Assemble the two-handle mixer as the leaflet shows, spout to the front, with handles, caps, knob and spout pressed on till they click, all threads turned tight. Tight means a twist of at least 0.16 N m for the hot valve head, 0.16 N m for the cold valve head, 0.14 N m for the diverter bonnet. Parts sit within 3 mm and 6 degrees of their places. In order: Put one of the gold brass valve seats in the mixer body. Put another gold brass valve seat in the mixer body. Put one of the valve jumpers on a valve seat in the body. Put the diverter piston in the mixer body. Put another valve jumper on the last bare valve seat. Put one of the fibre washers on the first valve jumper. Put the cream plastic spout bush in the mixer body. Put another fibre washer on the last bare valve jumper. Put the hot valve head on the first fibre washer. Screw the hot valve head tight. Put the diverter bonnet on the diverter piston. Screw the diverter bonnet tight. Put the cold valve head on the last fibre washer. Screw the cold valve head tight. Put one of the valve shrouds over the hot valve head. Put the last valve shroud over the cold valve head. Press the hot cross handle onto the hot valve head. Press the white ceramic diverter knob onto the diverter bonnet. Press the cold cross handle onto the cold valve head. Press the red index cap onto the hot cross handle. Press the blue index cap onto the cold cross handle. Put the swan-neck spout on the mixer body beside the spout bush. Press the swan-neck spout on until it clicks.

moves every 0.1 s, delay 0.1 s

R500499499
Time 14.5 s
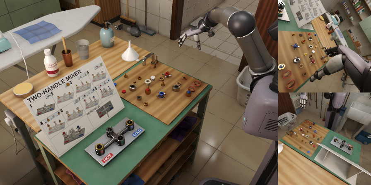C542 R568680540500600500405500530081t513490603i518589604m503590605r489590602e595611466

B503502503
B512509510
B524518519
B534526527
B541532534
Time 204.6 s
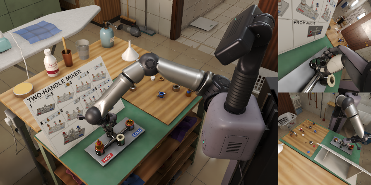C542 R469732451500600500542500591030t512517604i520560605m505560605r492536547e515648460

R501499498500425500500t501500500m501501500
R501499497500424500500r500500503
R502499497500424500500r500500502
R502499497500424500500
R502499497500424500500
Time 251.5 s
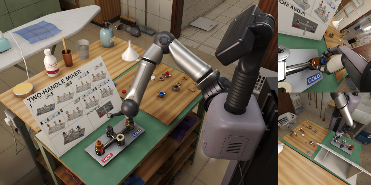C542 R493731462500600500516500599023t513520604i520555605m506557605r492536547e529639480

R500499498t500501500i500499500m500499500r500499501
R500499498500519499500t500499500i500501500m500501500
R500499498500505500500t500498500i500503500m501503500
R500499498500489500500t500497500i500504500m500504500
R500500499500466500500t500495500i500506500m500506500r500500501
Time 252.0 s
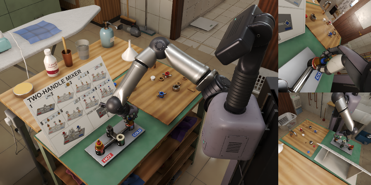C542 R493731462500600500565500576027t512518604i521557605m506559605r492535547e525643479

R500499499500445500500r500499504
R500499499500432500500t501498500i500504500r500499504e516485511
R501499499500427500500r500499505
R501499498500425500500r500499505
R501499498500424500500i499501500
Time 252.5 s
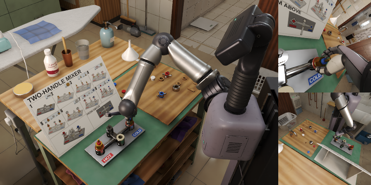C542 R492731462500600500504500600037t512514604i521563605m506564605r492534551e530638481

R501499497500424500500
R501499497500423500500
R502499496500423501500
R502499496500423501500
R502499496500423501500
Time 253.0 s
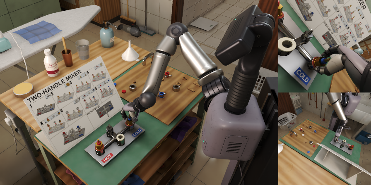C542 R492731462501600499416501554037t513514604i520564605m506564605r492534555e545634493

R501499497500423501500
R501499499500424501500
R501499500500424501500
R502499501500424500500e481495486
R502499501500423500500
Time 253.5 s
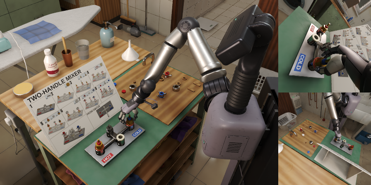C542 R492731461500600500411500454037t513514604i520564605m506564605r492534555e554630495

R503499500500423499500
R502499500500424499500t500507500i500493500m499495500e462515484
R503499500500424499500t500510500i500490500
R502499500500435499500t500505500i500493500m500495500
R501499499500456499500t499498500i500496500m500495500
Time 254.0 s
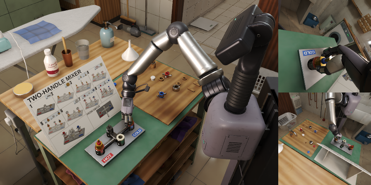C542 R492731462499600501496501400029t513518605i520559605m505561605r492534555e541634490

Ri500501500m500495500
Rt500507499i500497500m500497499
Rt501516496i499494498m500495497r500500498
Rt502522494i499490497m500492496
Rt502519494m500491496r500500497
